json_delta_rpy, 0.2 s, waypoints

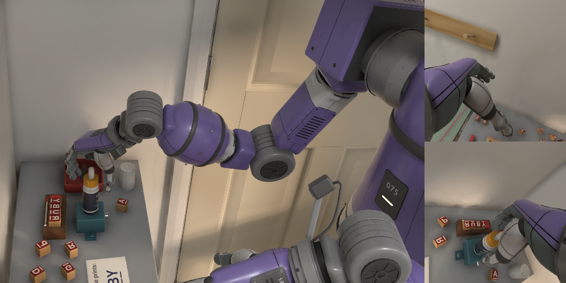R 409 -420 129, -1 -1 -100, 60 -80 0, 63, tips 15 8 124, 23 86 125, 6 86 125, -10 40 66. L 441 58 356, 26 -71 -65, -95 -31 -5, 96, tips 15 12 123, 21 -106 124, 4 -106 125, -13 -107 122. Base. Camera 696 442 884, -45 -69 -57, -88 46 14

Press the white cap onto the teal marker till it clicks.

{"right": {"position": {"x": 0.1, "y": -1.7, "z": 8.2}, "rotation": {"roll": 0.1, "pitch": -0.4, "yaw": 13.8}, "grip": 0.65, "thumb": {"thumb_x": -0.6, "thumb_y": 0.5, "thumb_z": 0.1}, "index": {"index_x": 0.0, "index_y": -0.1, "index_z": 0.0}, "middle": {"middle_x": -0.3, "middle_y": 0.1, "middle_z": 0.0}, "ring": {"ring_x": 0.0, "ring_y": 0.0, "ring_z": 0.1}}, "left": {"position": {"x": 0.5, "y": 0.4, "z": -0.4}}, "base": {"forward": -0.4, "left": -0.3, "turn_left": 0.0}}
